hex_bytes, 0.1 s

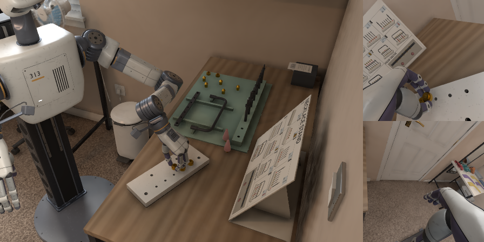R -437 656 546, -1 100 0, 39 0 -92, 96, tips 15 -12 123, 21 106 124, 4 106 125, -13 107 122, -28 104 102. L -28 824 789, 0 100 1, -85 -1 53, 16, tips 15 -29 125, 24 -61 126, 6 -60 125, -10 -41 61, -21 -40 55. Base. Camera 897, 0 62 78, 100 1 0

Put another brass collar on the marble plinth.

800800800800800800000800800800800800800800800800800800800800800800805808851800800800FC8800800800800800800800800800800800800800800800800800800
